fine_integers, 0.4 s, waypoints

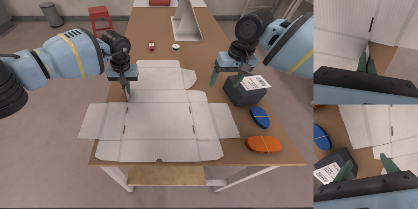R 605 -256 112, 1 1 -100, 0 100 1, 80. L 636 127 43, 1 -1 -100, 0 100 -1, 2. Base. Head 0 52. Camera 209 0 484, 62 0 -78, 0 -100 0
60478,-25553,11167,33,31349,127,7955,63577,12688,4334,-14,31357,-95,219,0,0,0,-16,9011

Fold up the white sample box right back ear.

60451,-25539,11185,33,31349,128,1820,63587,12784,7623,-103,31298,-105,5002,0,-43,2,-25,9022
